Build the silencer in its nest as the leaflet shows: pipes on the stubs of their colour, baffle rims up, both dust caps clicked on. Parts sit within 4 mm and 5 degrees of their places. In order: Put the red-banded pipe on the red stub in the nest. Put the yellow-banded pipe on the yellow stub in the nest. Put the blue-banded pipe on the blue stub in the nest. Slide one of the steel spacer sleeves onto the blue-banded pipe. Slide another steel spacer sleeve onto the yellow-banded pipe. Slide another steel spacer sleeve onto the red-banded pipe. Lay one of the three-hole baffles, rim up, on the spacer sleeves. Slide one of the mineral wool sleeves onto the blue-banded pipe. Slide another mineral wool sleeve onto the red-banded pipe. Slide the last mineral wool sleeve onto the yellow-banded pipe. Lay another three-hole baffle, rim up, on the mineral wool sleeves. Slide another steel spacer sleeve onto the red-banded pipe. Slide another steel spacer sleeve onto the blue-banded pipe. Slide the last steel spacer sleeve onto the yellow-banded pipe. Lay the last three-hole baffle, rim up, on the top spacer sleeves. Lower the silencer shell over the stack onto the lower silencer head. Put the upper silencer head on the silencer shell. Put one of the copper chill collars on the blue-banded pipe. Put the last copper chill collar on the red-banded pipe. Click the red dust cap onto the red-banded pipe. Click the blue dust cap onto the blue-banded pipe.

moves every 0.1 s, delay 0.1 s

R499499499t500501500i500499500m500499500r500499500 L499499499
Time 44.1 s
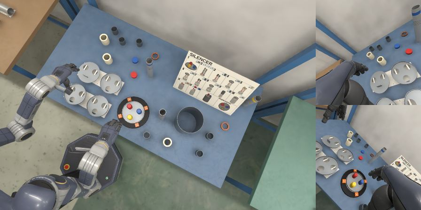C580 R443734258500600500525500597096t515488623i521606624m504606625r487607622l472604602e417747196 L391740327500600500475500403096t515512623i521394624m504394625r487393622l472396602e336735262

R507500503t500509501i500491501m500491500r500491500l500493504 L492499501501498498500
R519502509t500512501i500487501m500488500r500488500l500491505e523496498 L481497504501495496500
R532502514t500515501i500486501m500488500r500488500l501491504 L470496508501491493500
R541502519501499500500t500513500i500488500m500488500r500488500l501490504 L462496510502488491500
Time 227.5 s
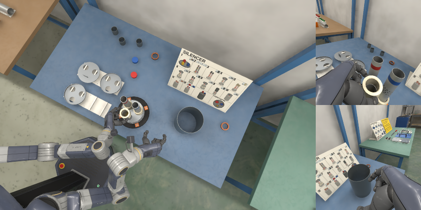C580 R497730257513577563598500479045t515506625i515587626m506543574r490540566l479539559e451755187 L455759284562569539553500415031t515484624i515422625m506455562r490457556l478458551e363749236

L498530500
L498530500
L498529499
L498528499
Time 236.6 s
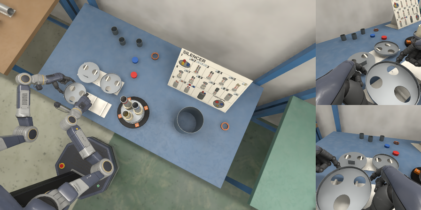C580 R384794312464587533568500574051t510502624i513592626m506544567r490540560l479540554e429766211 L361794332537587467433500426054t514500624i515406625m506456574r490460566l479461560e319772258

R532463490t507513501i502488501m500500497l500501498e517493491 L539464485t502484501i501517501m500500497r500500497l500500497
R533463489m500501498e518492493 L538464486m500500497r500500497l501500497
R533462489r499501499l500501499e519491494 L538463486m500500497r500500497l501500497
R533463489m500501499l500501499e519489496 L538463485m500500497r500500497
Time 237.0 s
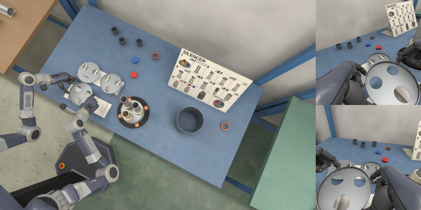C580 R400778307464587533567500574051t510502624i513591626m506544564r490541557l479541552e436763206 L377778327536587467433500426051t511498625i513408625m506456571r490460563l479461557e324769260

R533463490e519487497 L538463485t506487501m500500497r500500497l500500498
R532463490r500502499e519485497 L538463485m500500497r500500497l500500498
R532463490e520484498 L538463485
R532463489e520483498 L538463485m500500497r500499497l500499498
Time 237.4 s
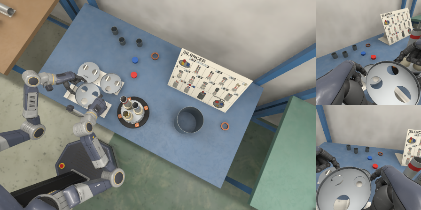C580 R415763302463587533567500574051t510502624i513591626m506545563r490542556l478542551e444758203 L393762323536587466433499426050t512497625i513409625m506456567r490460560l479461554e332764264

R532463489e519482498 L538463485
R532463490e519481498 L538463485m500500497
R534466489e518482496 L540466484m500499498r499499499l500499499
R536471488e515484493 L542471483
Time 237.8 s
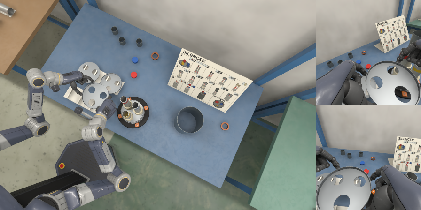C580 R431747298463587533567500574051t510502624i513591626m506545563r490543556l478542551e453751201 L408747318536587466433499426050t512497625i513409625m506456564r490459557l479460552e342756269

R540481488e511489487 L546480482
R543490487e508494483 L549490481r500498499l500499499
R544495486t509513501e505497483 L550496480500500499500
R544497486e504497485 L550497480
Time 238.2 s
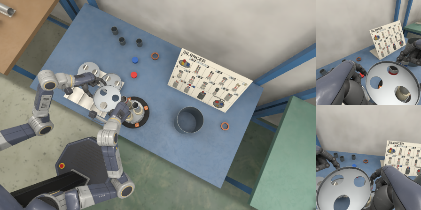C580 R450739292463587533567500574051t510502624i513591626m506545563r490543556l478542551e458746195 L428739312536587466433499426050t512497625i513409625m506455563r490458556l478459551e352747269

R541499487e504497487 L547498482
R535502489e503498490 L541501484
R521508494 L526507488
R507512498 L512510492
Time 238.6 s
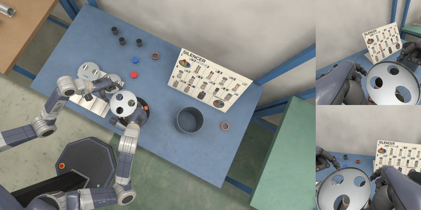C580 R470739285463587533567500574051t511502624i513591626m506545563r490543556l478542551e460745189 L447739306536587466433499426050t511497625i513409625m506455563r490457556l478458551e359741266

R498508501 L504508495t507487500i502514500
hold
R495499501
Lt507490501i502510501
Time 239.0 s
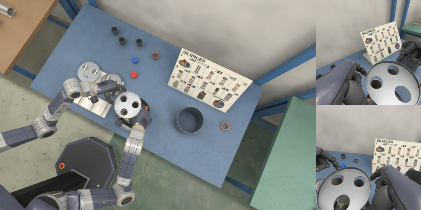C580 R473742285463587533567500574051t511502624i513591626m506545563r490543556l478542551e459746188 L450743305536587466433499426050t512497625i513410625m506455563r490457556l478458551e360741265

R495500501 L501498495t507495501i502505501
R494502502501500501500 L500500495501501500500t507497501i502503501m500500501r500500501l501500501
R493504502502500502500 L499501496501501501500t506498501i502503501m500501502r500501502l501501502
R493503501 L500501496t507497501i502505501m500501503r500501503l501501503
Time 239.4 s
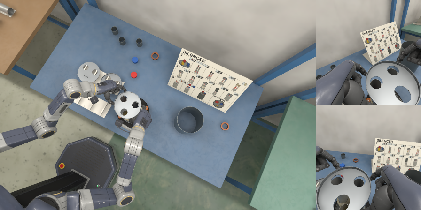C580 R473743284463587533567500574051t511502624i513591626m506545563r490543556l478542551e458747187 L450743305536587467433500426051t512498625i513409625m506455563r490457556l478458551e359742265

Rt507512501i502490500 Lt506492501i502510501l500501502
L501498495t507487500i503514500m500499500r499500500l500499500
Lt507486500m500499498r500499498l500499498
Rt507508501i502494501 Li502513500
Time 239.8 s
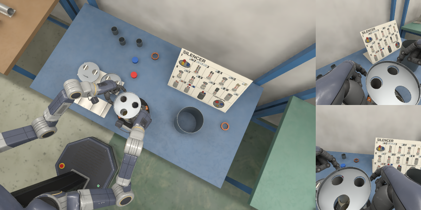C580 R473744284462586534568500574051t511502624i513591625m506545563r490543556l478542551e457748187 L450744305535588467433499426050t512497625i513410626m506456566r490458559l478459553e359742265

R495500502t506506501i501496501m500500501r500500501l500500501 L501499496t507491501i502510501m500500498r500499498
R494502502t506504501i501497501m500499502r500499502l501499502 L501501496t507494501i502507501l500500499
R494505502i501497501m500499504r500499503 L500504496t506496501i502505501
R495506502t507508501i502493501l501499502 L500505495t506498501i502503501m500501502r500501501l501500501
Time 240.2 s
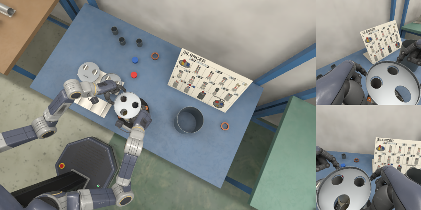C580 R472745284462586534568500574052t511502624i513592625m506545564r490543557l478541552e457749187 L450744305535588467433499426050t512497625i513409625m506455563r490457556l478458551e359742265

R495504502t507513501i502488501m500500501 L501503495t505499500i502502500m500501503r500501503l501501502
Rt507516500i502486500m500501498r500500498l500501499 Lt506496501i502505501m500501504r500501503l501501503
Rr500501498 L501499496t506491501i502510501m500500502
Rm500501498r500501498l500501498 Lt506490501i502511501m500499499r500500499l500500499
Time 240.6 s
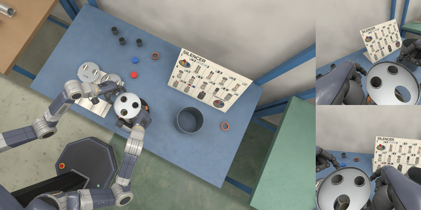C580 R472747285462586534568500574050t511502624i513591626m506544566r490542559l479541553e456750187 L450746305535588467433499426051t512498624i513408625m506456566r490458559l479459553e359743265

R494500501t507509501i502492501m500500498r500501498 L501500496t506488501i503513501r500499498
R494507501t507506501i502495501m500500499 L501507495t506487500i503514500m500500497r500499497
R495515502t506504501i502497501m500500501r500499500 L501515495500501499500m500500498l500499499
R495520502t506503501i502497501m500499502r500499502l500499502 L501519496l500499499
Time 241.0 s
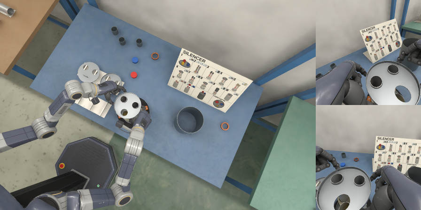C580 R472748284462586535568500574050t511503624i512591625m506545563r490543556l478542551e455751186 L450748305535588467433499426049t512497625i512410625m506455565r490457557l478459552e358744265

R494521502t506502501i502498500m500499504r500499503l501499503 L500520496t506491501i503510501
R494518502500500499500t506504501i502496500r500499503l501499503 L500517496t505494501i502507501
R495513501t507510501i503492501e495505497 L501513495t505496501i502504501
R495506501t507512501i503490501m500500499r500500499l500500499 L501506495t505498501i502503501m500500501r500500501l501501501
